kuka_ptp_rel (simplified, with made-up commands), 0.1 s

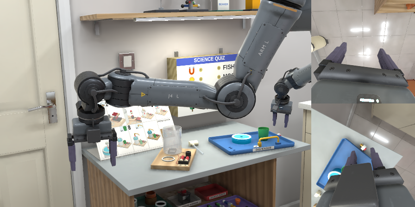R joints -22 24 51 68 -35 -49 82, 150 -726 79, 7 -30 -95, -100 4 -8, 44. L joints 20 2 20 83 23 -99 86, 526 394 229, 11 -12 -99, -78 -63 -1, 94. Torso joints 643. Base. Camera -10 1195 570, 39 -90 -20, -92 -39 -4

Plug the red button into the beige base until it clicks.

R: PTP_REL {A1 2.28, A2 -0.73, A3 1.58, A4 -0.74, A5 1.88, A6 -2.67, A7 3.18}
